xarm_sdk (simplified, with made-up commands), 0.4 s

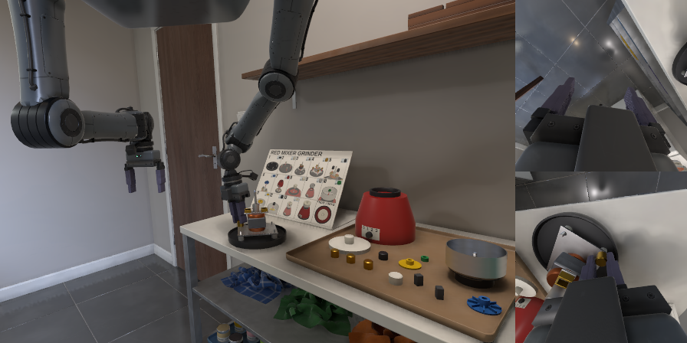R 437 -56 60, -5 -14 -99, 65 75 -13, 22. L 381 234 189, 0 0 -100, -15 -99 0, 94. Base. Camera -559 -178 365, 99 5 -14, 5 -100 -5
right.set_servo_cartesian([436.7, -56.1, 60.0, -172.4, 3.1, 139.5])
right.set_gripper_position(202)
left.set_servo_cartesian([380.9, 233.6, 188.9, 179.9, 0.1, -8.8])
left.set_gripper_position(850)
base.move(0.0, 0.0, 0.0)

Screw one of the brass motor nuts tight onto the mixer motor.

right.set_servo_cartesian([436.7, -56.0, 59.0, -177.8, 8.0, 85.9])
right.set_gripper_position(146)
left.set_servo_cartesian([381.0, 233.7, 188.8, 179.9, 0.1, -8.8])
